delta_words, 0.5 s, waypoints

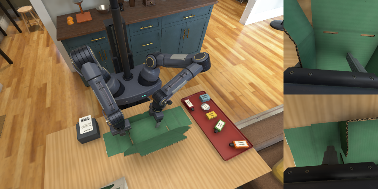R -165 865 381, 2 100 4, 94 -4 35, 0. L 25 887 481, -15 98 -9, 35 -3 -94, 89. Base. Camera 901, -5 78 62, 100 6 0

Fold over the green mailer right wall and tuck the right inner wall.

R left 111 down 4 near 44 tipnear 3 tipleft 1 open 1 L right 1 down 7 tipaway 1 close 1 B500500500
